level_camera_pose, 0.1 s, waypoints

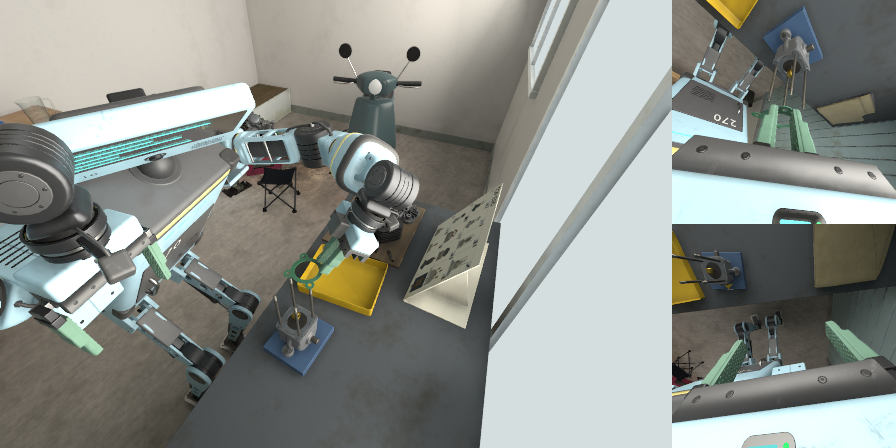R -277 358 231, 0 100 0, -32 0 -95, 110. L -20 471 401, -56 82 -14, 24 0 -97, 18. Base. Camera 1484, 0 67 74, 100 0 0
R431590308500600500468500405110 L495618350444582486524500403018 B500500500

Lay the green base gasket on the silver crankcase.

L495618350444582486524500403014 B498486499
